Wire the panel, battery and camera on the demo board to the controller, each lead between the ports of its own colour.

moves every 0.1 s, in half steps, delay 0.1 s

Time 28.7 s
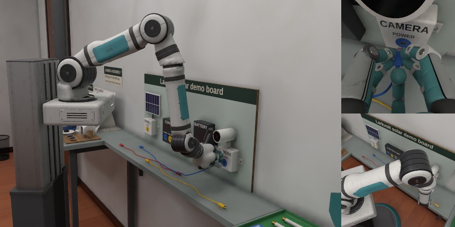C510 R547610576557552563511572431021t500480647i519494646m512508648r513483593l486494649e487478543

hold
hold
hold
R500498500505504503500
R501500502510510506500
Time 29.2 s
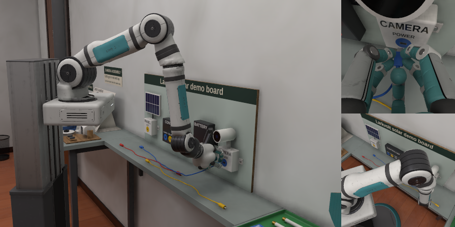C510 R547610576557552563510572431021t500480647i519494646m512509648r513483593l486495649e487478543

R501500502510514508500
R501500502508514508500
R500498500505508505500
hold
hold
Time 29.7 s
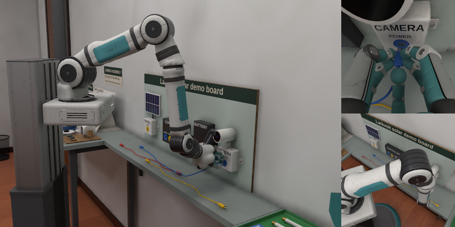C510 R547610577560551561500577436021t500480647i519494646m512509648r513483593l486495649e487479544

hold
R502498501498500501500
R507498504497500503500
R508498506
R508498506
R508498506
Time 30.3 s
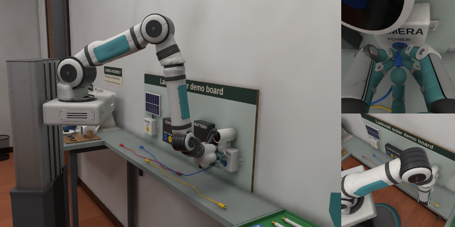C510 R549610578560553561499576435021t500480647i519494646m512509648r513483593l486495649e487479546

R508496506501500498500
R510494506
R512496505501500496500
R512496507
R508496508501500498500
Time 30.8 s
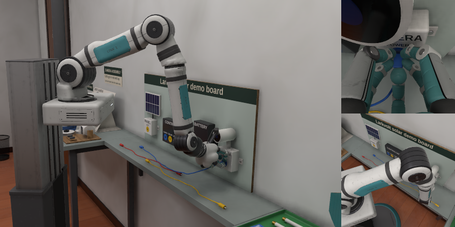C510 R551610579560551561500576436021t500480647i519494646m510510648r513483593l485496649e488479547

hold
R506498507501500498500
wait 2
R503498505
R501498504
R499500502
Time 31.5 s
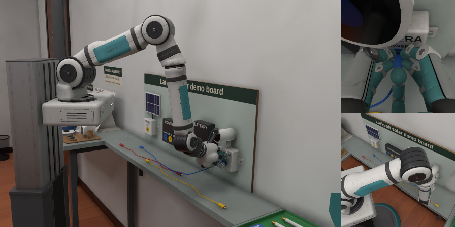C510 R551610579561551561500577436020t500480647i519494646m509510648r513483593l484496649e488479547

R498500501
hold
R499498502
hold
hold
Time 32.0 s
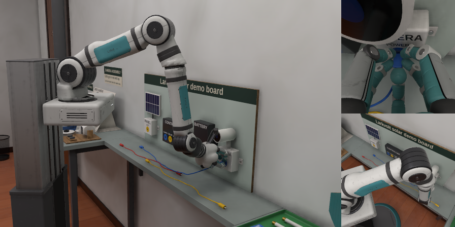C510 R551610579561550561500577436020t500480647i519494646m510510648r513483593l485495649e488480546

Rm505507500l497499500
Rl495498501
Rm505507500l493498500
Rm505507501
Rm501503500l498499499
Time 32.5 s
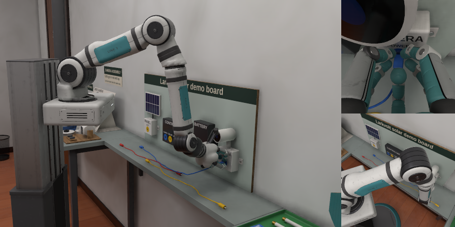C510 R551610579561550561501577436025t500480647i519494646m514516648r513483593l480494649e488480547

Rm499501500l500500499
Rm498500499l501500499
Rl500500499
Rl500500499
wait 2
R496500499499504496500
R491502496496510493500
R484506496493514489500
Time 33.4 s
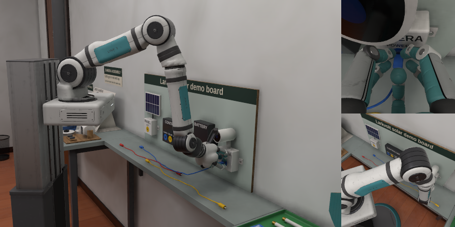C510 R551610579562550560501577436026t500480647i519494646m514518647r513483593l479494647e488480547

R484506496491516488500
R484506496491516488500
R489504497494512491500
R493502498497506495500
hold
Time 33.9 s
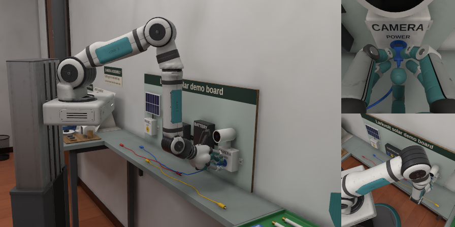C510 R548612578574547548499572431026t500480647i519494646m514518647r513483593l479494647e489481550

hold
hold
Rm494492500l511503498
Rm491488495l514504495
Rm491488494l515505494
Rm490486491l515505492
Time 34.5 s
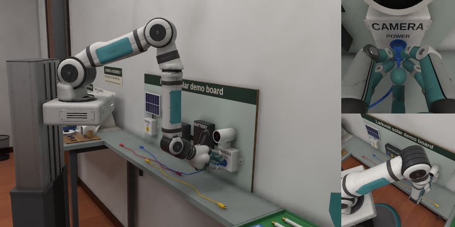C510 R548612578575547547499572430020t500480647i519494646m508511646r513483593l489496645e490481550

Rm490487490l515505490
Rm489487489l516506489
Rl515507488
hold
hold
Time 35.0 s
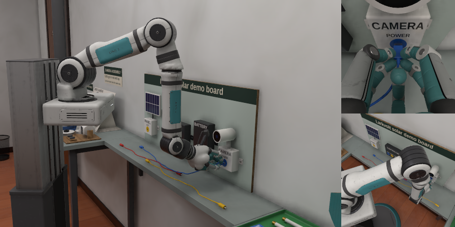C510 R548612577575547547499572430019t500480647i519493646m508508644r513483593l491495644e490481550

R502496501
R503494503
R505492505
R510492508
R515492510
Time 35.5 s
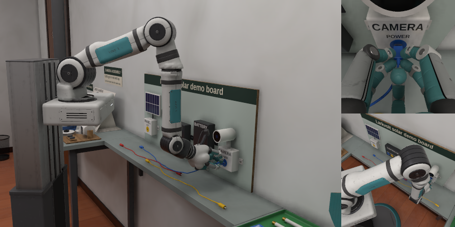C510 R548611577575547547499572430019t500480647i519493646m507509644r513483593l490496644e489481550

R520494511
R522494513
R520492513m491486489l517505488
Rm491485489l517505488
R517494508
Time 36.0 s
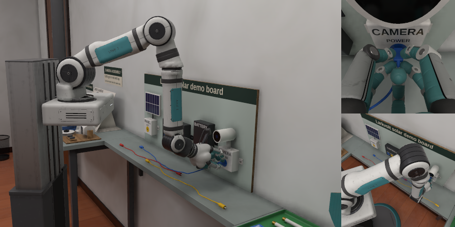C510 R549611579574548547498571430020t500480647i519493646m505512645r513483593l488499644e489480552

R509498504
R500500500
R495500497
R493498496
R493496496
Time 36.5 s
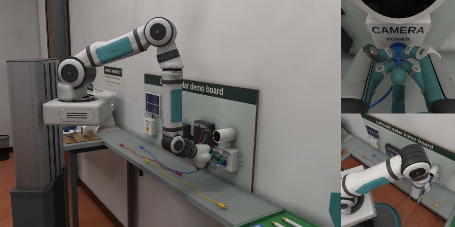C510 R549611578575547547499571430019t500480647i519493646m507509644r513483593l490496644e490481551

Rl515508489
Rm489488490
Rl515508488
Rm501501498l498500498
Rm505507500l492497500
hold
Rm505508500l492496500
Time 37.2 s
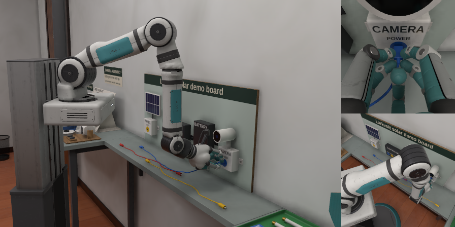C510 R548611578575547547499572430019t500480647i519493646m508510643r513483593l489497642e489481550

Rm502504502l495498502
Rm500501502l498500502
R498500501m499499503l501501503
Rl501501502
hold
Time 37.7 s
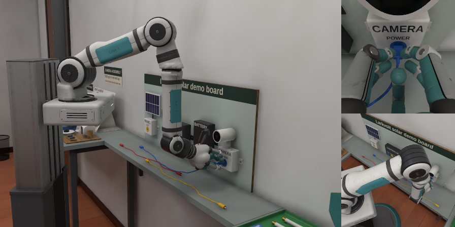C510 R548611578575547547499572430025t500480647i519493646m512516646r513483593l481493645e489481550

Rl501501501
hold
hold
R495494495
R488488493
R480478489500502500500
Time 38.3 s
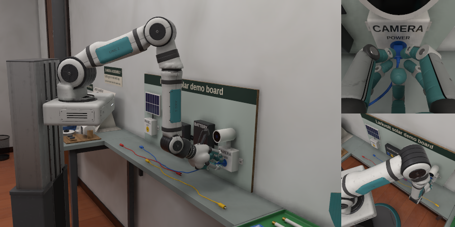C510 R548611577575547547499572430024t500480647i519493646m511515647r513483593l483494647e489481550

R474466488500504500500
R471452491500512500500
R467446500499522502500
R463448516499534502500
R456458528499542502500
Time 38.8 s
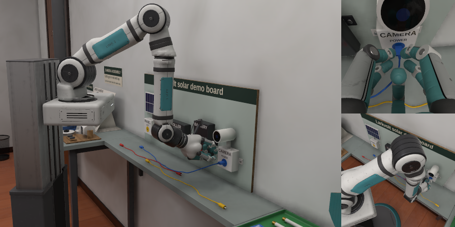C510 R541600576580548537489571431024t500480647i519493646m511515647r513483593l483495647e484470552

R449474534499546504500
R446488537499546504500
R444496538499544504500
R443498536499542502500
R443498536499542502500
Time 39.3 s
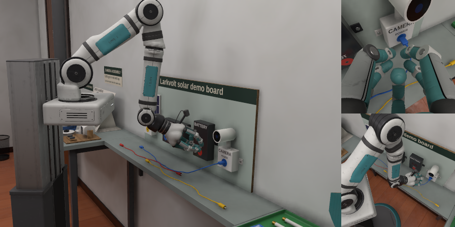C510 R527595585586552502459570441024t500480647i519493646m511515647r513483593l483495647e477461581

R446498537499542504500
R444500538501544504500
R446506537501546504500
R452518536501548504500
R460534529503548503500
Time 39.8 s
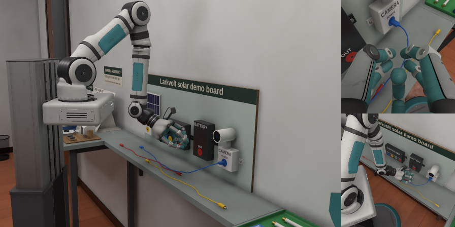C510 R512596594578554468437568462024t500480647i519494646m511515647r513483593l483495647e462460609

R473556522503550505500
R485572514503548505500
R490582509503544503500
R493582506503538503500
R497576503503528503500
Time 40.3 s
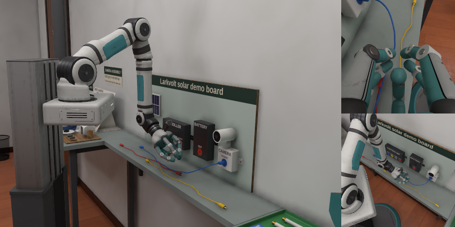C510 R506614598555557440425566494024t500480647i519494646m511515647r513483593l483495647e461475624

R498560501502518501500
R498542499500510500500
R498526499
R498514499
R499506498
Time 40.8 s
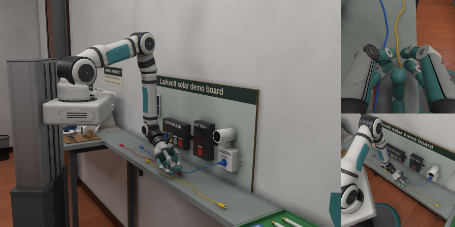C510 R506627598547558434425566504024t500480647i519493646m511515647r513483593l483495647e466489628

hold
R498498499
hold
hold
R502500499502500501500
R509502504
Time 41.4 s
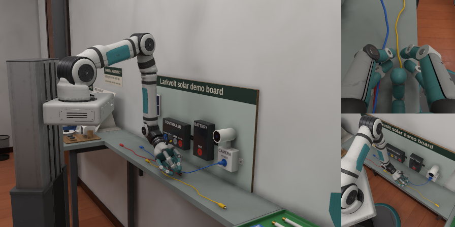C510 R506628598547558434425565504024t500480647i519494646m511515647r513483593l483495647e466490629

R514504507
R517504510
R520504513
R520504513
R520504513
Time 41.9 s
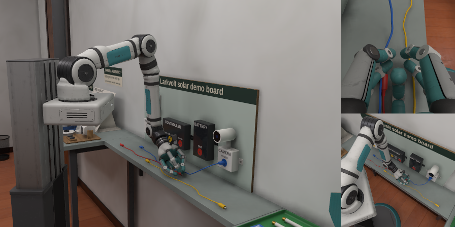C510 R511629601547559434424565505024t500480647i519493646m511515647r513483593l483495647e468492628

R518506514
R512506513
R506504513
R495502514
R485502514
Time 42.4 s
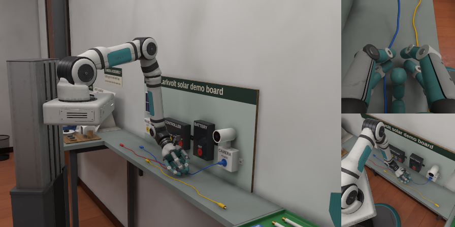C510 R514631606547559434424565505024t500480647i519493646m511515647r513483593l483495647e469495628

R481504515
R483504515
R485504514
R487502514
R487502512
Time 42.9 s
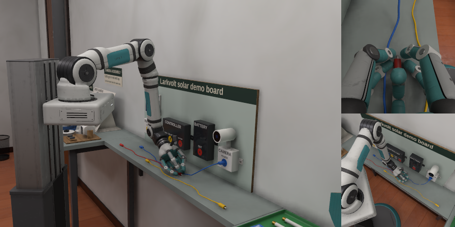C510 R510633610547559434424565505024t500480647i519494646m511515647r513483593l483494647e465496632

R489504511
R493504506
R496504501m499500500
Rm498501500
R498500499m497503500
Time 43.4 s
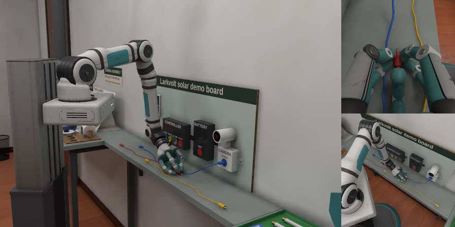C510 R509634612547559434424565505023t500480647i519494646m512513646r513483593l485492646e464498633

R498500499m495505501
Rm495506501
Rm497505501l507506499
Rm493494500l512507495
Rm490491496l513507494
Rm490492495l515507491
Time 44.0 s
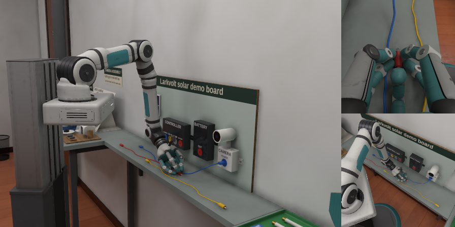C510 R509633612547559434424565505022t500480647i519493646m511512646r513483593l489495646e464498634

Rl515509489
hold
hold
Rl513509490
Rl512509491
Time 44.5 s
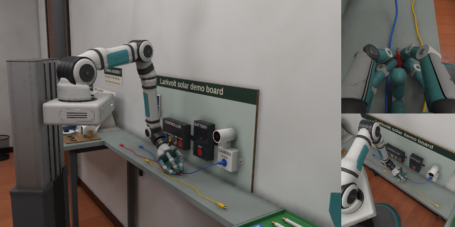C510 R509634613547559434424565505021t500480647i519493646m511510647r513483593l493495644e464498634

hold
hold
R498496499
R498492499502498499500
R499486498502496499500
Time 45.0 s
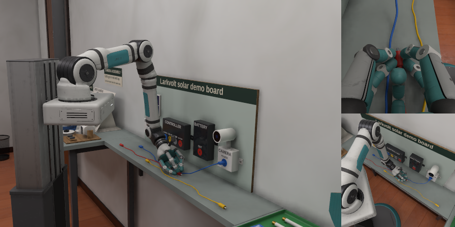C510 R509633612547559434424565505022t500480647i519493646m511511647r513483593l492496644e464497633

R501480498500492500500
R503474497500482500500
R505472495500470500500
R509470494500460500500
R511472493502454499500
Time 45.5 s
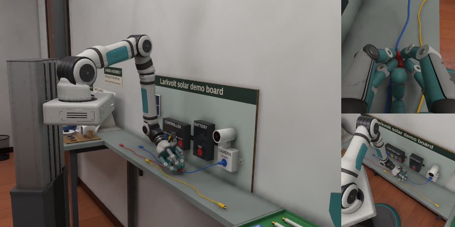C510 R510628612555560442424565494023t500480647i519493646m510514648r513483593l493496644e462491632

R513472493502450501500
R513472493501450502500
R513472493500450500500
R513472494500448500500
R513472494501448502500
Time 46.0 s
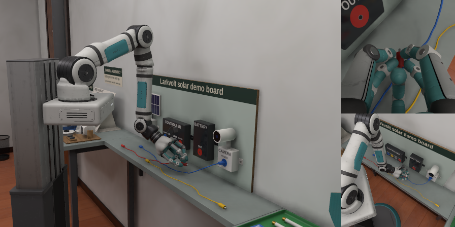C510 R514621612575561473434564461023t500480647i519493646m509515648r513483593l495496643e465481625

R513472493501450502500
R515472494501450502500
R515472494500448500500
R515474494500450500500
R517476495501454502500
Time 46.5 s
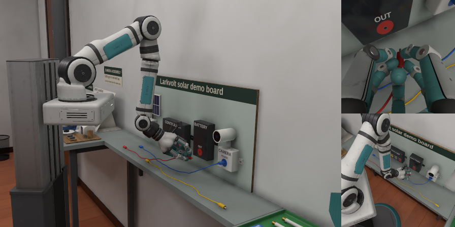C510 R518614611578562510458563434023t500480647i519493646m508515648r513483593l495495643e474473608

R516482500501464502500
R517490502500476500500
R514496505500486500500
R510498506
hold
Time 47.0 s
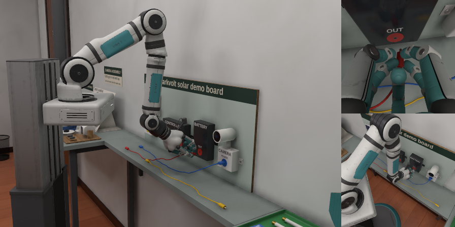C510 R523611612571563531477562425023t500480647i519493646m508515648r513483593l495495643e479469593

hold
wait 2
R499498498
R499498496
hold
hold
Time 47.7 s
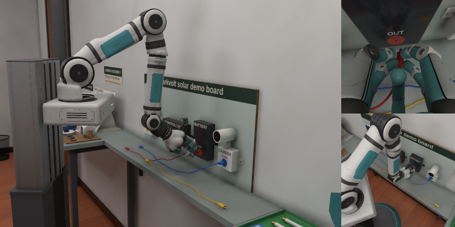C510 R523611613571563531478562425023t500480647i519493646m508515648r513483593l495495643e479469593

hold
R499498498501494498500
R500500500503488495500
R502500501503482495500
R504500501503478495500
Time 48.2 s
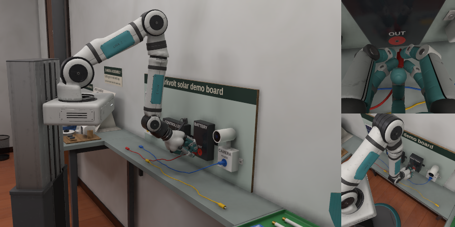C510 R524611613570561536483563424023t500480647i519493646m508515648r513483593l495495643e480470591

R504498499503480495500
R502498499503486495500
R498498501501492498500
R498498499
hold
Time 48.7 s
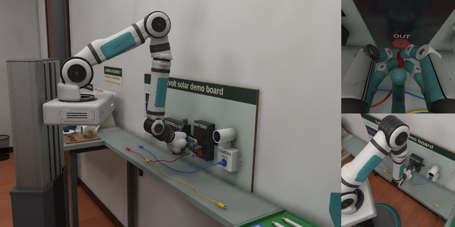C510 R525611614567559546496565424023t500480647i519493646m508515648r513483593l495495643e484472585

hold
R502498501
R505498505
R507498504
R509498504
R507498504501500498500
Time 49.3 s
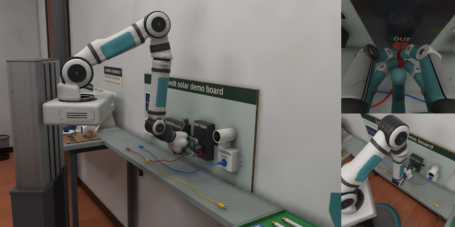C510 R526611615566559546496565424023t500480647i519493646m508515648r513483593l495495643e484472585

R507498502503500495500
R509496504506500492500
R512496505508500490500
R512496505506500490500
R512496505504500491500
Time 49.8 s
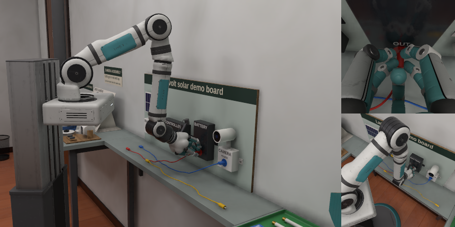C510 R528611616569554548499568426024t500480647i519493646m507517648r513483593l495497643e485475586

hold
hold
hold
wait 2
R509496502
R509494504
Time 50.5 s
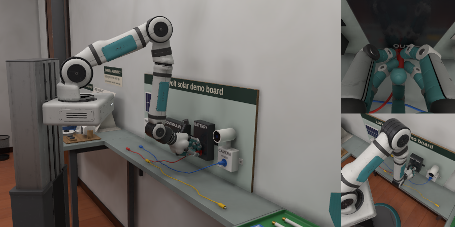C510 R528610617571551549501568427024t500480647i519493646m507517648r513483593l495497643e486477586

R511494503
R511496503
hold
R509496504
hold
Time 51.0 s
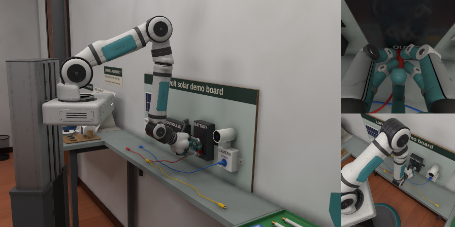C510 R529610617571551549501568427024t500480647i519493646m506518648r513483593l494497643e486476586

hold
R509496504
R512496505
hold
R514494505t500499500
Rt500499499
Ri501500501
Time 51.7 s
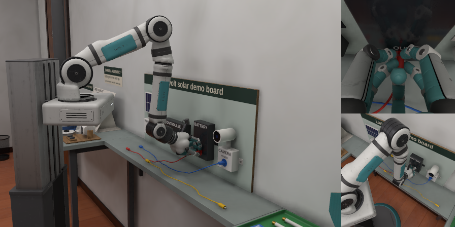C510 R529610617571551549501568427023t500481646i519494646m506518648r513483593l494497643e486476587

Ri502499502
Ri503499503
Ri504498503
R507498502501500498500
R504498501
R501500498
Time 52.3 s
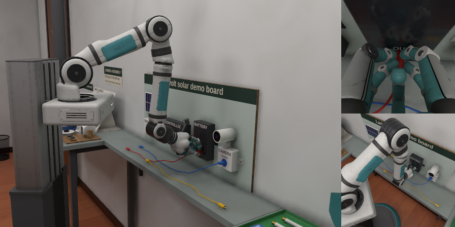C510 R529610617571551549501569427024t500480645i518495647m506518648r513483593l494497643e486476587

R499500496
hold
R499498498
Rt500500502i502500499
Rt500500501i503501498
Ri504501498m505497498l494498501
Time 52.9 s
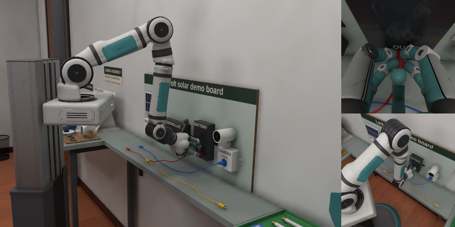C510 R529610617571550549501569427024t500480647i519494647m507517648r513483593l495496643e486477586

Ri501500500m510499499l492497501
Ri499499501m514499499l492497501
Rm509499499l491498500
Ri497499501m498500500l492498500
Ri497499501m493500500l495499500
